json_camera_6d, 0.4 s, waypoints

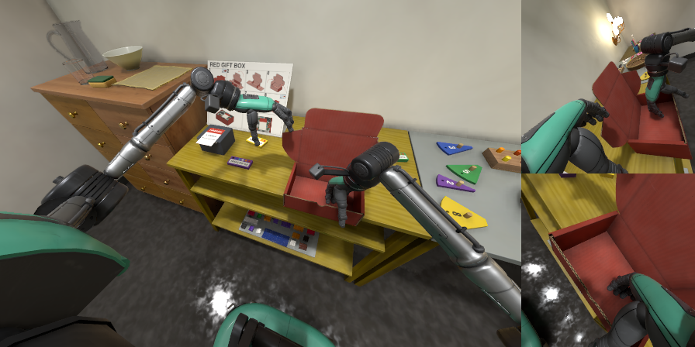R 218 107 507, 7 90 43, 5 -43 90, 88, tips 15 -5 124, 21 98 125, 4 98 125, -12 99 122, -28 99 105. L 36 -113 502, 39 66 64, -91 38 16, 89, tips 15 5 124, 21 -98 125, 4 -99 125, -13 -99 121, -27 -99 105. Base. Camera 1222, -8 -67 -74
{"right": {"position": [0.218, 0.107, 0.507], "rotation": [-0.997, 0.043, 0.071, 0.046, -0.432, 0.901], "gripper": 0.088, "thumb": [0.015, -0.005, 0.124], "index": [0.021, 0.098, 0.125], "middle": [0.004, 0.098, 0.125], "ring": [-0.012, 0.099, 0.122], "little": [-0.028, 0.099, 0.105]}, "left": {"position": [0.036, -0.113, 0.502], "rotation": [0.140, 0.642, -0.754, -0.909, 0.385, 0.160], "gripper": 0.089, "thumb": [0.015, 0.005, 0.124], "index": [0.021, -0.098, 0.125], "middle": [0.004, -0.099, 0.125], "ring": [-0.013, -0.099, 0.121], "little": [-0.027, -0.099, 0.105]}, "base": [0.000, 0.000, 0.000]}

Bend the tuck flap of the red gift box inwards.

{"right": {"position": [0.219, 0.118, 0.516], "rotation": [-0.997, 0.042, 0.071, 0.045, -0.438, 0.898], "gripper": 0.089, "thumb": [0.015, -0.004, 0.124], "index": [0.021, 0.099, 0.125], "middle": [0.005, 0.100, 0.125], "ring": [-0.012, 0.099, 0.122], "little": [-0.028, 0.099, 0.106]}, "left": {"position": [0.055, -0.170, 0.492], "rotation": [0.120, 0.454, -0.883, -0.847, 0.511, 0.148], "gripper": 0.089, "thumb": [0.015, 0.004, 0.124], "index": [0.021, -0.098, 0.125], "middle": [0.004, -0.099, 0.126], "ring": [-0.013, -0.098, 0.121], "little": [-0.028, -0.099, 0.105]}, "base": [0.000, 0.000, 0.000]}
